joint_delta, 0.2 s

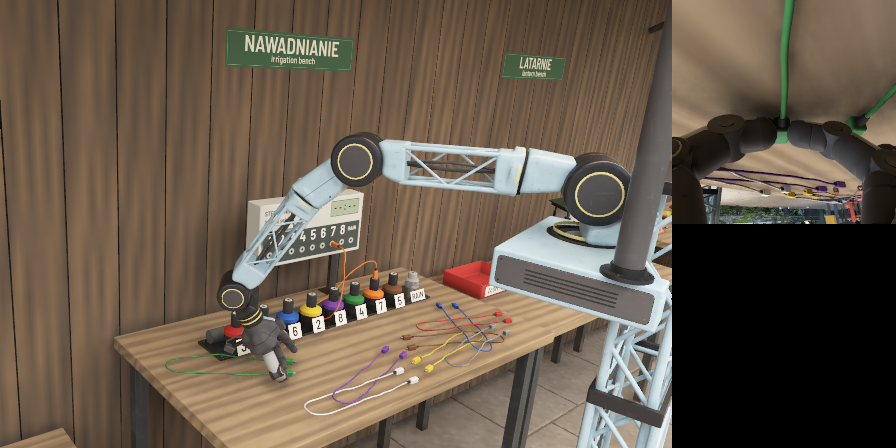R joints -20 85 2 62 -20 61 84, 706 172 10, -32 -39 -86, 66 -74 9, 7, tips 0 -18 157, 30 117 164, 0 13 159, -30 98 175. Torso joints 777. Camera -219 1374 868, 53 -80 -28, -82 -57 8

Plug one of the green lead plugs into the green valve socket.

R504498506501500505495493t500517490i500494505m500473482r500500500
